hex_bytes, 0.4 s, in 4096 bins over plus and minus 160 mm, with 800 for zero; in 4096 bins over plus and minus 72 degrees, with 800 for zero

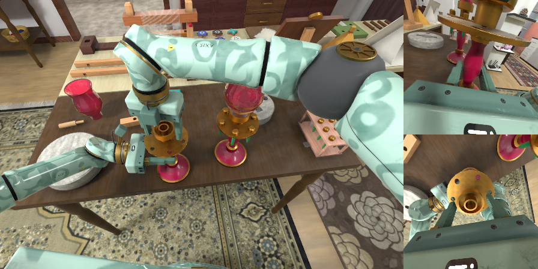R -97 390 299, 0 100 -1, 98 0 -19, 70. L -91 503 304, 99 11 4, 4 0 -100, 38. Base. Camera 600, 0 80 60, 100 0 0

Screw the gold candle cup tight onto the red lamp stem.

8038027F48018002AF5C6800800800800800800BEC800800800
